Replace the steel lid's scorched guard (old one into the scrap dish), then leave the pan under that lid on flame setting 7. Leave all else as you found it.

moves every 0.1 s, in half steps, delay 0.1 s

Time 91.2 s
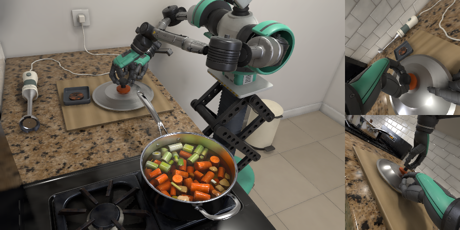C534 R465647526480589458462454420000t533578595i529608621m505540564r490537559l478537554e504604647 L456630495500600499595500532031t515477624i524430625m506431625r490459556l478459551e542575442

Ri499495502 L502500501503594500500t502474492
Ri499497501 L500498503503592500500i498514496m500513495
L500498503501592498500t502475492
Ri499498501 L502498501501594498500t502474492
L502498501500600500500t502473491
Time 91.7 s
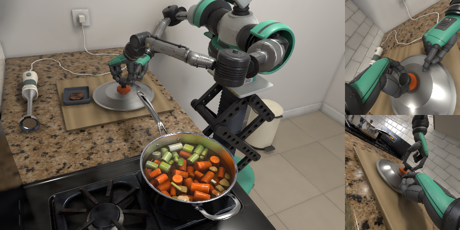C534 R465647526480588458462453420000t533578595i529608622m505540564r490537559l478537554e504604647 L456630495500600500579500438031t515477624i524430625m505430625r490457556l478458550e546584437

L500498500502604501500t502471491i498514496m500514495
Ri498498501 L500498500502606501500e434508578
L500498503500600500500
L500498503500584500500e444482597
Ri499498501 L502498501500560500500t502480495i499509498m500509497
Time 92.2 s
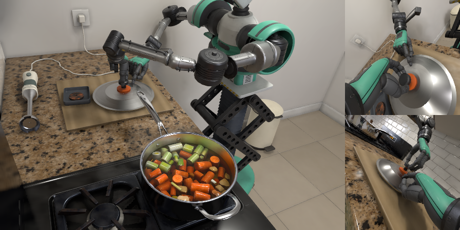C534 R465647526480588458462453420000t533578595i529610622m505540564r490537559l478537554e504604647 L456630495500600500506500400031t515477624i524430625m505431625r490457556l478458550e532589453

L502496501498530499500t500495499i500502499m500502499
Ri499499500 L502496501498510499500t500501500i500499500m500499500
Ri499497500 Li500498500m500498500
Ri499498500 Lt500500499i500497500m500497500
Ri499497501 Lt500500499i500497500m500497500
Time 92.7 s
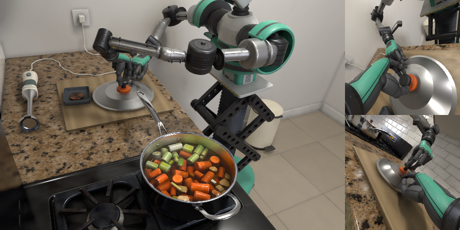C534 R465647526480589458462454420000t533578595i528610621m505540564r490537559l478537554e504604647 L456630496500600501469501405036t514481625i524429625m505430625r490457556l478458550e526587465

Lt500502500i500497500m500497500
Li500499500
L498502499499488502500t501505500i500496500m500495500r500502502l500501502
L498502499497456500500t501503500r500501504l500501503
Ri500496502 L500500497498424499500t500501500m501497500r500503505l501502506e555508400
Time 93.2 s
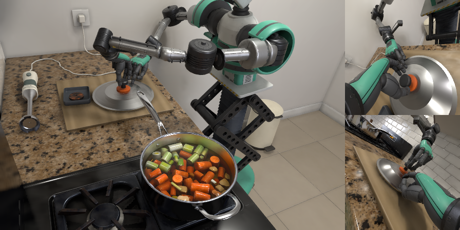C534 R465647526480589458462454420000t533578595i528611621m505540564r490537559l478537554e504604647 L456630496500600500473500404043t515484624i524425625m505425625r490458556l478458551e527587463

L503500497500402500500t500499500r500501506l501501503
L503500500502392501500r500500504l501502503e574488403
Ri500495502 L502498501502394501500r500499503l501501503
Ri501495501 L502498501502400501500r500500502
L499500502502406501500r500500502l500500502
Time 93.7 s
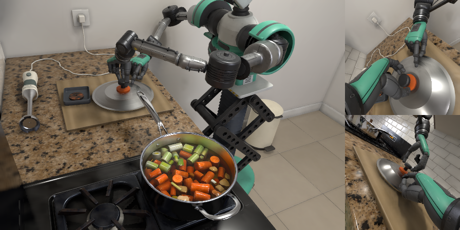C534 R465647526480589458462454420000t533578595i528611621m505540564r490537559l478537554e504604647 L456630495501600499555499417047t515484624i524423625m506422625r490459564l479461557e542585440

L499500502500410500500e516446493
Ri500495502 L500500500500410500500r500500501l500500501
L500500500500406500500
L499500502500402500500
L497500500500396500500
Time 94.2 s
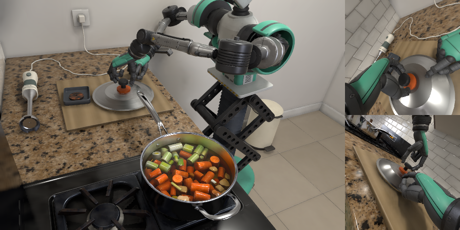C534 R465647526480589458461454420000t533578595i529610621m505540564r490537559l478537554e504604647 L456630496500600500599500487047t515484624i524423625m506422625r490459566l479461559e546573438

L497500500500390500500
L498500499498388499500
L498498499498388499500e441498589
L500500500498388499500
Ri499494502 L500500500498388499500t500497500i500502500m500503500
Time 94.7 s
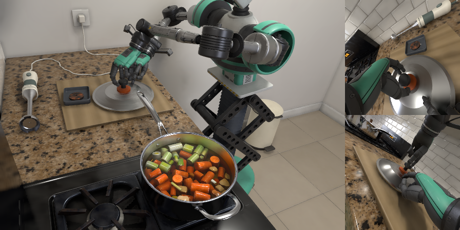C534 R465647526480589458461454420000t533578595i529610621m505540564r490537559l478537554e504604647 L456630495499600501572500569047t515484624i524423625m506422625r490459566l479461559e533570455

L500500503500388497500t501491499i499504500m500505499r500500499l500500499
L502500501500390497500t500498500i500502500m500503500r500501500l500499500
L504504501500400497500t500497500i500504500m500505500l500500501e473528600
L504504501500416497500t499502500i500504500m500504500l500500501e485506602
L502500501500450500500t500502500i500504500m500505500
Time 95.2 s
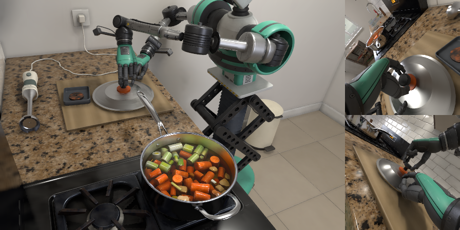C534 R465647526480589458462454420000t533578595i529610621m505540564r490537559l478537554e504604647 L456630495500600500470500595038t515480624i524426625m506427625r490460566l479461559e523577481

Li500504500m500502500r500499500
Lt501485498i499506499m500507498r500499499l501500499
L500498500t503469491i498514496m499514494r500500497l501500497
L500498500500504500500t504458483i497519493m499520491r500500497
L500498500498524499500t504461484i498520494r500500497l501500497
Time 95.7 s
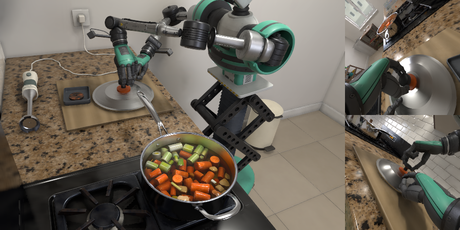C534 R465647526480589458461454420000t533578595i529609621m505540564r490537559l478537554e504604647 L456630495500600500450500586032t515478624i524430625m506430625r490460565l479461559e522578489

L501498498500548500500t504460483i498522493m500521491r500500497l501500497e506490440
L501498498500576500500t504461484r500500497e514494412
L498498499500596500500i497521493r500500497l500500498
L498498499500604500500t503463486i497519494m499520492r500500497l500500498
L500498500500604500500t503466488i497517495m499518493l500500498
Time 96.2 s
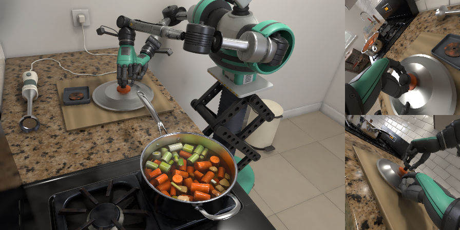C534 R465647526480589458462454420000t533578595i529610621m505540564r490537559l478537554e504604647 L456630495500600500501500600031t515477624i525431625m507430625r491460560l479461554e525575472

L502498501500604500500t503469489i497516495m499517494r500499498l500499498e542500407
Ri500495502 L502498501500604500500t502471490i497515496m499516494
L502498501501604498500t502473491m499515494r499499499l500499499e550506419
L502498501501606498500i498515496r499499499l500499499
L503498503502606501500e553514434
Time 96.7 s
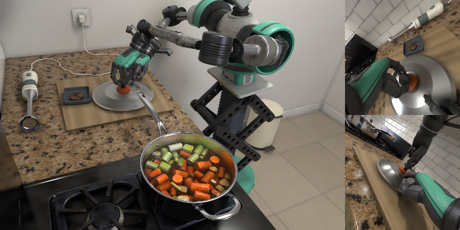C534 R465647526480589458462454420000t533578595i529610621m505540564r490537559l478537554e504604647 L456630495500600500583500555031t516477624i524430625m506430625r490459557l479460552e537574449

L503498503503604500500t502472491i498516496r500498499l500499499
L502498504503600500500
L500498503503594500500
Ri499497502 L500498503503592500500
L500498503502592501500e489534507
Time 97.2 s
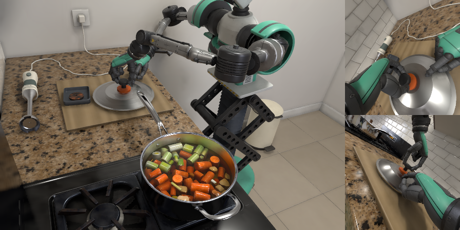C534 R465647526480589458462453420000t533578595i529609622m505540564r490537559l478537554e504604647 L456631495500600500594500465031t515477624i524430625m506430625r490457556l478458551e546580436

Ri498497501 L500498500500596500500
Ri498499500 L500498500500602500500
L502498501502606501500
Ri499498501 L502498501502606501500
Ri499497501 L502498501500598500500t503473491i498514496m500514495e436486595
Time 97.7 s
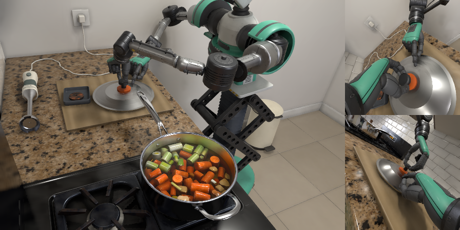C534 R465647526480589458462454420000t533578595i529610622m505540564r490537559l478537554e504604647 L456631495500600500530500405031t515477624i524431625m506430625r490457556l478458551e538590444

L500496503500580500500
L500496503500554500500t501484496i499508498m500508497
L502496501t500498500i500501500m500501500
Ri499496501 L503496500497506500500t499500500i500499500m500499500
Lt499500500i500498500m500498500
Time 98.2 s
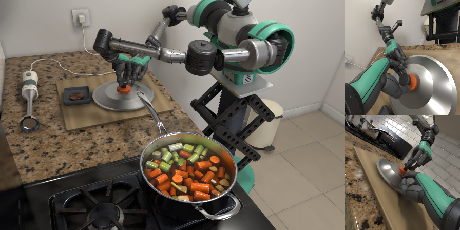C534 R465647526480589458462453420000t533578595i529610621m505540564r490537559l478537554e504604647 L456631496500600501470501405033t515479624i524431625m506431625r490457556l478458551e527588464

Lt500500499i500497500m500497500
Lt500501500i500497500m500497500
Lt500502500i500497500m500497500
Lm500499500
L498502499500484500500t500504500i500496500m500496500r500502502l500501501
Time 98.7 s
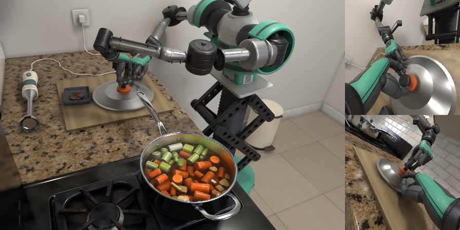C534 R465647526480589458462454420000t533578595i528610621m505540564r490537559l478537554e504604647 L456630496500600500470500405040t515482624i524427625m506426625r490457556l478458551e527587464

L498502499500450500500t500503500r500502506l500502505
L500500497500418500500t501501500r500500505l500501504e556504396
L501498498500398500500r500500503l501501506
L503498500500392500500r500500502
Ri500495502 L500498503502396501500r500500502l501501504e560470435
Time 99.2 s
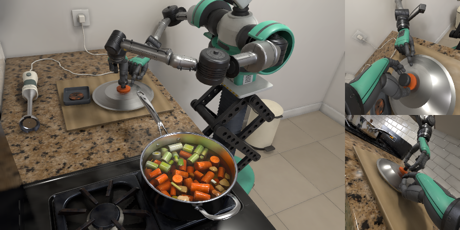C534 R465647526480589458462454420000t533578595i528610621m505540564r490537559l478537554e504604647 L456631495501600499523499403047t515485624i524423625m506422626r490459561l478460556e537588446

Ri501495502 L500498503502402501500r500500502l500500502
L500500503502408501500r500500502
L499500502502410501500r500500502
L499500502500408500500
L498500499500404500500r500501501
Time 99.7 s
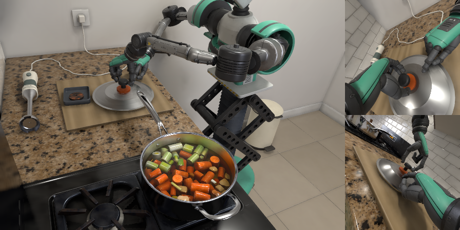C534 R465647526480589458461454420000t533578595i529610621m505540564r490537559l478537554e504604647 L456631496500600500590500457046t515484624i524423625m506422626r490459565l478461560e547578436

L497500500500400500500
L497498500500394500500
L497498500498390499500
L498500499498388499500e442488582
L500500500498388499500
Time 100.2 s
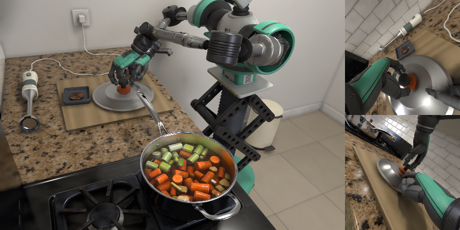C534 R465647526480589458461454420000t533578595i529610621m505540564r490537559l478537554e504604647 L456630496500600501592500539046t515484624i524423625m506422626r490460566l478461560e538571447

Ri499494502 L500500500497388497500
L499496502498388499500t500499500i500501500m500501500
L502500501500388497500t500490499i499505499m500505499r500500499l500500499
L503500503500392497500t500496500i500504500m500504500r500500501l501500500
L504504501500400497500t500496500i500505500m500505500r500500501e476518606
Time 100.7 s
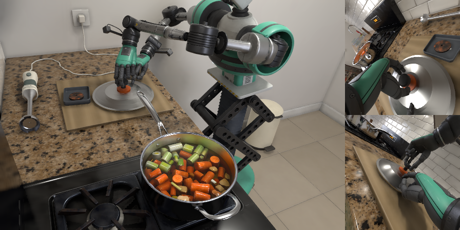C534 R465647526480589458462454420000t533578595i529610621m505540564r490537559l478537554e504605647 L455630495499600500503500600042t515482624i524425625m506424625r490460565l478461559e525575471

L503504500498422499500t500502500i500504500m500505500e489500598
L500496500499460502500i500505500m500505500
Lt500495500i500502500m500502500
Lt502478495i498510497m500510496r500500498l500500498
Lt504464488i497517495m499517493r500500497
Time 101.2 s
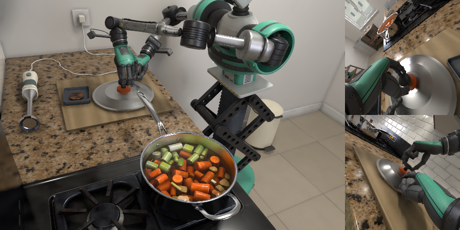C534 R465647526480589458462454420000t533578595i529610621m505540564r490537559l478537554e504604647 L456630495500600500449500586035t515480624i524430626m506429626r490460566l479461560e522577489

L500498500500508500500t505459483i497520493m499520491r500500497l500500497
L500498500501530498500t505459483i498522493m499521491r500500497e504490464
L500500500501558498500t504460483r500500497l501500498e506496434
L500498500500582500500r500500497l501499498e516496409
L498498499500598503500t503463485i497520494m500519492r500500497l500499498
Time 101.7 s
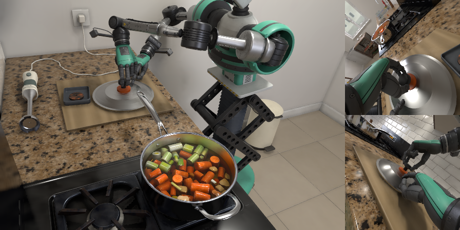C534 R465647526480589458462454420000t533578595i529610621m505540564r490537559l478537554e504604647 L456631495501600500470500595030t516476624i525430625m505431625r490460562l479461556e523576481

L500498500502604501500t502466487i497519494m500518493r500500497l500500498
L502498501500606500500t502468489i497517495m500516494l500500498
L502498501500606500500t502471490i497516495m500515494r499499498l500499498
L502498501500604500500t502472491i498515496m500514495
L502498501500604500500t501474492l500499499
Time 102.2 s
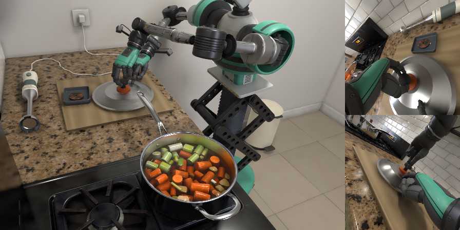C534 R465647526480589458462454420000t533578595i529610621m505540564r490537559l478537554e504604647 L456631495500600500561500579031t515477624i524430625m506430625r490460558l479460553e532573456

L502498501501604498500i498514496r500499499l500499499
L502500501501606498500e549520439
L503500503503604500500t501473492i498515496r500498499
L503498503503598500500t502471491i498516496m500515495
L502498501503594500500t502470490m500516494
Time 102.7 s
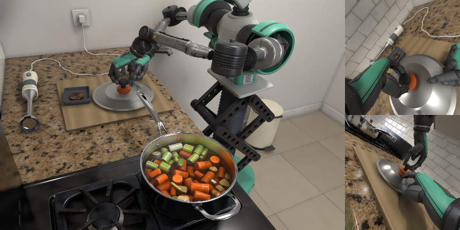C534 R465647526480589458462454420000t533578595i529609621m505540564r490537559l478537554e504604647 L456631496500600499600500494031t515477624i524430625m506430625r490458556l478458551e545577438

Ri499496501 L499498502503592500500e500534497
L499498502503592500500t502471490m500515494
L500498500500596500500t502472491i498515496
L500498500500602500500
Ri498496502 L500498500502606501500t502473492i498514496m499514495
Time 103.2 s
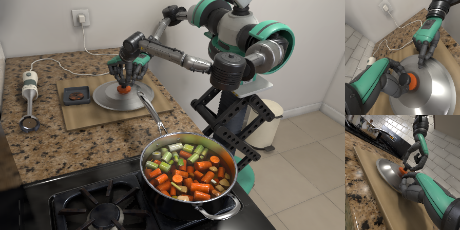C534 R465647526480589458462454420000t533578595i529609621m505540564r490537559l478537554e504604647 L456631495500600500560500420031t515477624i524430625m507430625r490457556l478458551e543587439

L500498500502606501500e434500588
L502498501500592500500
L502498501500572500500t502476493i498513497m500512496
L502496501500546500500t501489498i499506499m500505499
Lt500499500i500499500m500499500
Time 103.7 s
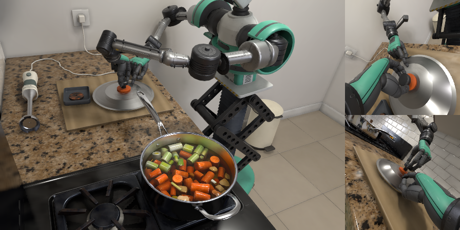C534 R465647526480589458462454420000t533578595i528610621m505540564r490537559l478537554e504604647 L456631495500600501478501402031t514477624i524431625m506430625r490457556l478458551e528589461

L502498501497504500500t500501500i500499500m500499500
Ri499496501 Li500498500m500498500
Lt500501500i500497500m500498500
Ri500497501 Lt500502500i500496500m500496500
Lm500497500
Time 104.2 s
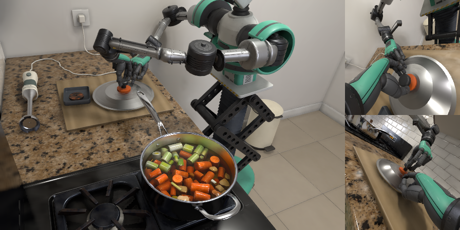C534 R465647526480589458462454420000t533578595i528609621m505540564r490537559l478537554e504604647 L456631496500600501470501405037t514481625i524428626m506428626r490457556l478458551e526588465

Lt500501499i500499500m500499500
L498500499499474502500t501504500i500497500m500496500r500501502l500502502e518498457
L498500499499438502500t501503500i500497500r500502506l500501503
L501500496500410500500t500501500r500500505l501502506
Ri500495502 L503500497501394498500r500501502e569496399
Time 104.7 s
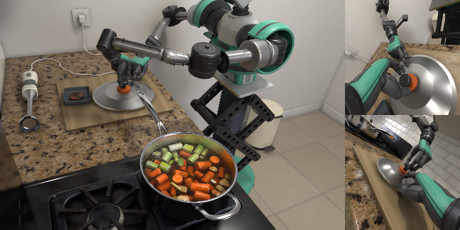C534 R465647526480589458462454420000t533578595i528610621m505540564r490537559l478537554e504604647 L456631496500600499490499400047t515485624i524423626m506422626r490459559l478459553e531588456

L502498501500392500500t500499500m501500499r500500502l500500503
L500500503502398501500r500500502l500500502
L500500503502404501500r500500502e541452464
L500500500502408501500r500500502
L500498500502410501500r500500502l500500501
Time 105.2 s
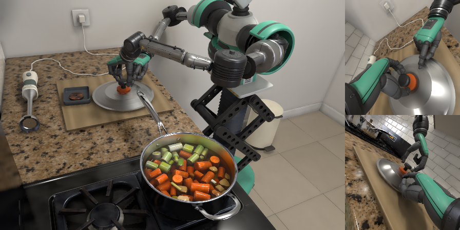C534 R465647526480589458461454420000t533578595i529610621m505540564r490537559l478537554e504604647 L456631496501600499575499434046t515484624i524423626m507422625r490459563l478461559e545582437

L500500500500408500500r500500502e495464512
L499500502500404500500r500501501
L499500502500398500500r500501501
Ri500495502 L497500500498392499500
L497498500497388500500e445480574
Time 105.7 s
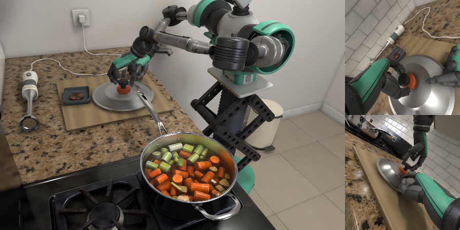C534 R465647526480589458462454420000t533578595i529610621m505540564r490537559l478537554e504604647 L456631496500600501600500505046t515484624i524423626m507422625r490460566l478461559e543572441

L497498500497388500500
L500498500498388499500
L502502501500388497500i500501500e449512595
Ri499495501 L500500500500388497500t500498500e453530596
L500500500500388497500t501490499i500505499m500504499r500500499l501500499
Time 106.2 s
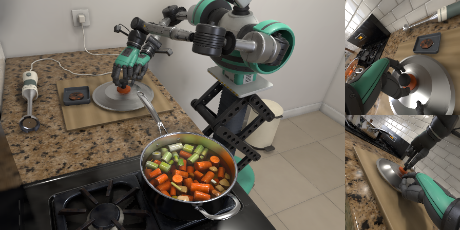C534 R465647526480589458462454420000t533578595i529610621m505540564r490537559l478537554e504604647 L456630495499600500538500593046t515484624i524423626m507422625r490460566l478461559e529571463

L504502501500394497500t500497500i500503500m500502500r500499500l501500500
Ri499494502 L506506502498404496500t500496500i500505500m500507501r500500501e483510611
L502502501498432499500t500502500i500504500m500509501r500500501
L497492500500470503500i500505500m500505500
Lt501495500i500503500
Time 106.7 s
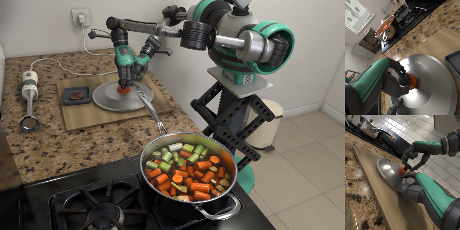C534 R465647526480589458461454420000t533578595i529610621m505540564r490537559l478537554e504604647 L456631495500600499452501588036t515479624i524428625m507428626r490460566l479461559e522578489

Lt502478495i499510498m499510496r500500497l500500498
Lt503466489i498515495m499515494
L500500500500516500500t503470490r500500497l500500497
L500500500500538500500t503470490i498516495m499516494r500500497e506486453
Ri500495502 L501498498500566500500r500500497l501500498e509490424
